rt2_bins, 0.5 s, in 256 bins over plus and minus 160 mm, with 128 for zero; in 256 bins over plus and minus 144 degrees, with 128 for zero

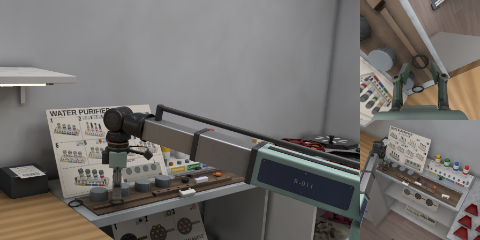R 724 293 48, 0 0 -100, -86 50 0, 52. Base. Camera -327 943 495, 75 -63 -17, -64 -77 6

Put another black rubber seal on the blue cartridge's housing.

0 127 128 117 128 128 128 118 128 128 128
